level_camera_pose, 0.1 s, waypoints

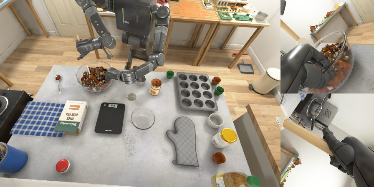R -367 556 740, -76 21 62, -62 7 -78, 0, tips 65 97 76, 23 43 57, 5 44 53, -13 42 46, -29 39 44. L -174 762 673, -34 91 24, 74 42 -52, 0, tips 17 -39 124, 21 -54 126, 5 -49 125, -12 -46 122, -27 -50 109. Base. Camera 865, 3 82 57, 100 -4 0
R408639435424521562438507422000t500500500i500500500m500500500r500500500l500500500 L456690418466591524574542448000t500500500i500500500m500500500r500500500l500500500 B500500500

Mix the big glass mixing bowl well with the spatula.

R408639435425521562438507422000t499498503i501502499m500502500r500501500l500500498 L456690418466591524574542448001t496465480i498522489m500511493r500501500
